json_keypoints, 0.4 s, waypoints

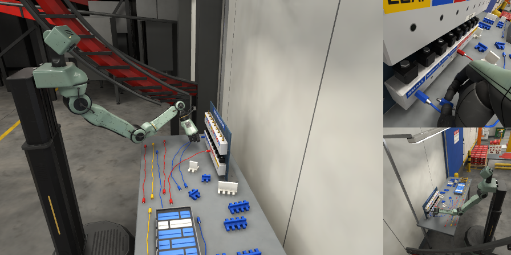R 751 188 53, 30 17 -94, 14 -98 -14, 0, tips 22 41 129, 25 67 131, 8 54 76, -13 51 69. Base. Camera 387 -1327 885, 19 88 -43, 98 -21 1
{"arm": {"points": [714.4, 166.7, 165.5, 749.4, 197.5, 54.5, 752.2, 177.8, 51.7], "thumb": [22.3, 41.0, 128.6], "index": [25.3, 66.8, 131.3], "middle": [8.4, 53.5, 76.5], "ring": [-13.3, 50.6, 68.6]}, "base": [0.0, 0.0, 0.000]}

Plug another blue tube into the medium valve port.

{"arm": {"points": [681.8, 207.7, 147.5, 700.9, 244.7, 34.5, 712.3, 228.4, 32.8], "thumb": [22.6, 48.7, 124.9], "index": [26.2, 57.8, 126.3], "middle": [8.4, 53.4, 76.4], "ring": [-14.3, 51.8, 67.1]}, "base": [0.2, 0.0, 0.000]}
